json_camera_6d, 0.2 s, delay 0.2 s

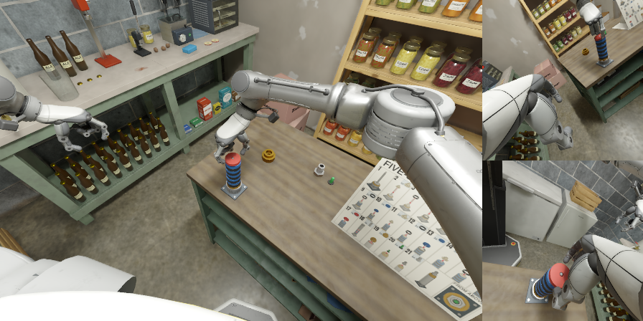R -26 -10 682, 6 68 73, -89 37 -28, 37, tips 13 14 128, 16 87 129, 7 47 77, -11 45 67. L -464 -54 640, 5 69 72, -73 52 -45, 37, tips 13 -14 128, 16 -88 129, 7 -47 80, -11 -43 71. Base. Camera 707, 0 -65 -76
{"right": {"position": [-0.026, -0.010, 0.682], "rotation": [0.458, 0.630, -0.627, -0.887, 0.371, -0.276], "gripper": 0.037, "thumb": [0.013, 0.014, 0.128], "index": [0.016, 0.087, 0.129], "middle": [0.007, 0.047, 0.077], "ring": [-0.011, 0.045, 0.067]}, "left": {"position": [-0.464, -0.054, 0.640], "rotation": [0.684, 0.507, -0.525, -0.728, 0.520, -0.446], "gripper": 0.037, "thumb": [0.013, -0.014, 0.128], "index": [0.016, -0.088, 0.129], "middle": [0.007, -0.047, 0.080], "ring": [-0.011, -0.043, 0.071]}, "base": [0.000, 0.000, 0.000]}

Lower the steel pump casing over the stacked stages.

{"right": {"position": [0.014, -0.048, 0.659], "rotation": [0.297, 0.689, -0.661, -0.954, 0.245, -0.173], "gripper": 0.054, "thumb": [0.010, 0.001, 0.134], "index": [0.016, 0.102, 0.135], "middle": [0.007, 0.047, 0.079], "ring": [-0.011, 0.044, 0.071]}, "left": {"position": [-0.464, -0.053, 0.640], "rotation": [0.684, 0.507, -0.525, -0.728, 0.520, -0.446], "gripper": 0.037, "thumb": [0.013, -0.014, 0.128], "index": [0.016, -0.088, 0.129], "middle": [0.007, -0.047, 0.080], "ring": [-0.011, -0.044, 0.070]}, "base": [0.000, 0.000, 0.000]}
